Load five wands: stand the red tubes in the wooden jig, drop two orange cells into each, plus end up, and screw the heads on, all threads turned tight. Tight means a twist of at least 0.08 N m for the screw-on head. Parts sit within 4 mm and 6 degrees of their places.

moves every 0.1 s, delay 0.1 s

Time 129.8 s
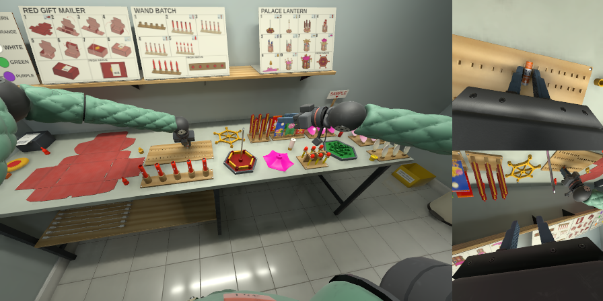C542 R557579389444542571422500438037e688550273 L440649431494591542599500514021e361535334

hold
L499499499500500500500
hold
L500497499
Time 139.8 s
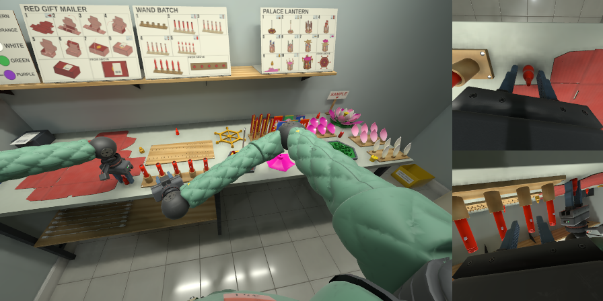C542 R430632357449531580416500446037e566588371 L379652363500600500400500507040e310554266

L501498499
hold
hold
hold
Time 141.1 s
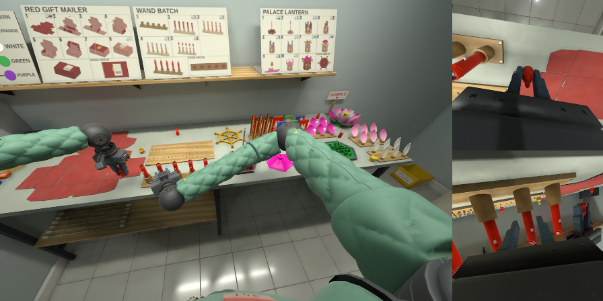C542 R424636367449531580415500447037e565590371 L382635364500600500400500491022e310549264

L531464503500456500500e509488523
L536466503500453500500e509487524
L538469502500452500500e511488527
L539476502500453500500e513491530
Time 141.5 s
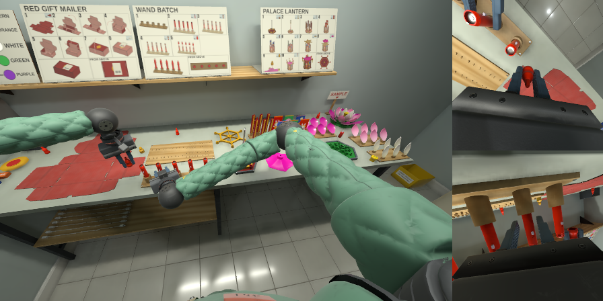C542 R423635368449531580415500447037e564588371 L396621365500600500425500433022e312543271

L542481503500454500500e514490532
L542487502500456499500e516494533
L542487502500458500500e517492533
L537490501500463500500
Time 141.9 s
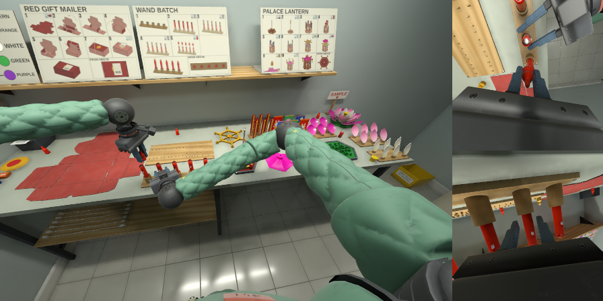C542 R423636368449531580415500447037e563589371 L413614366500600500483500402022e318539283

L530493501500471500500
L520498500500480499500
L510507499500490500500
L504511499
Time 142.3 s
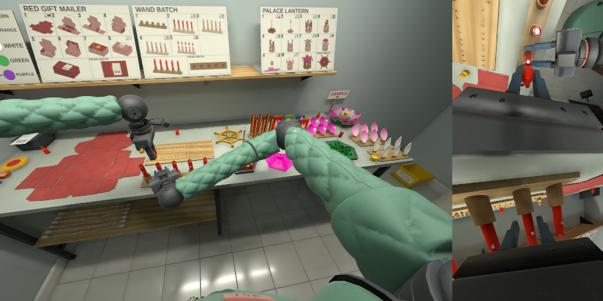C542 R423635368449531580415500447037e563588371 L423612366500600499521499402022e323537292

L501508499
L501501500501500500500
hold
hold
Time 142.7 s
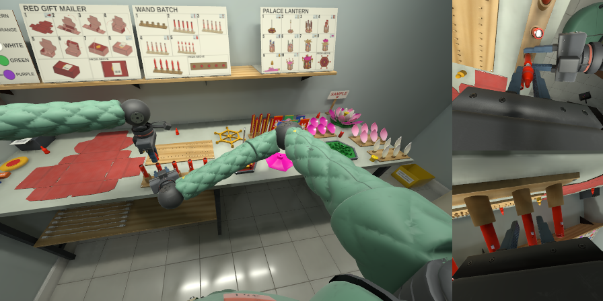C542 R423636368449531580415500447037e563588371 L424616366500600500522500402022e324538293

hold
R501499499501500500464
hold
hold
hold
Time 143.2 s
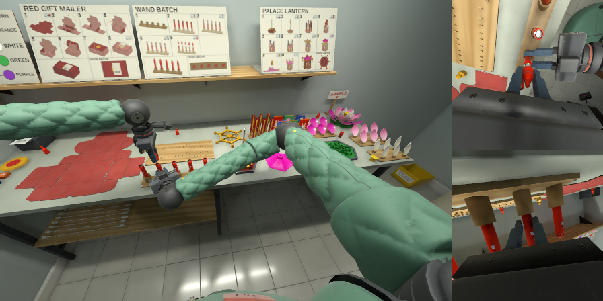C542 R423636368449530581415500447019e563589371 L424615366500600500522500402022e323538293

hold
hold
L501505498500500500506
L501511498e503505505
L501513499
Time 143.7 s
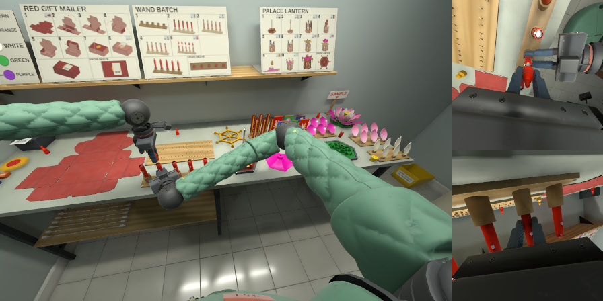C542 R423636368449530581415500447018e563589371 L424616366500600500522500402022e323539293

L502511499501500500500
L501509499
L501507499
L501503499
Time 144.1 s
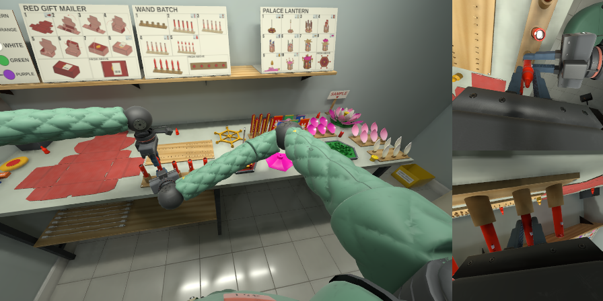C542 R423635368449530581415500447018e563588371 L424622366500600500522500402022e324540294

L501501499500504500500
L501501499500523500500
L501501499500544500500e503501504
L501501499500554500500
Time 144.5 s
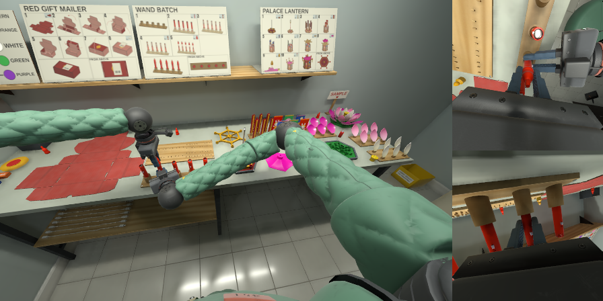C542 R423635368449530581415500447018e563589371 L424622366500600501508501400022e323541294

L502501499500557500500
L502501499500557500500e502503504
L502501499500557500500
L502501499500557500500e501502503
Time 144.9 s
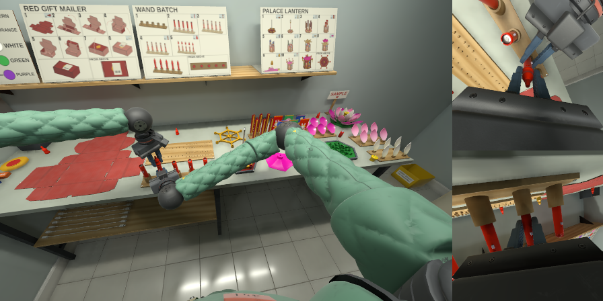C542 R423636368449530581415500447018e563589371 L424623366500600500434501425022e324541294

L502501499500557500500
L501501499500557500500e503501504
L501501499500556500500
L501501499500557500500
